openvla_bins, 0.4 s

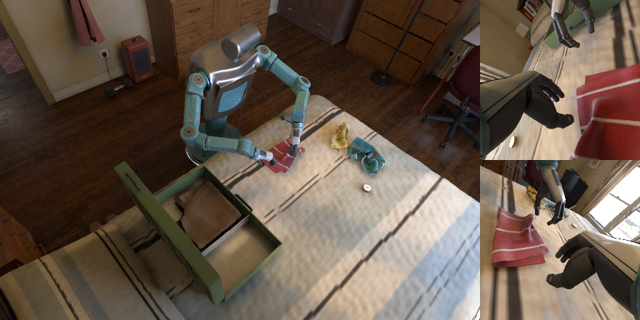R 140 17 1645, 8 49 87, 100 -3 -8, 39, tips 15 20 124, 21 74 125, 4 74 125. L 299 -58 1723, 2 65 76, 10 -76 65, 42, tips 15 -19 124, 21 -75 125, 5 -76 125. Base. Camera 1409, 7 -61 -79

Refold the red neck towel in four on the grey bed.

122 139 120 115 101 93 106 128 128 128 128 128 128 128 128 128 118 153 124 132 160 157 111 128 128 128 128 128 128 128 128 128 128 128 128
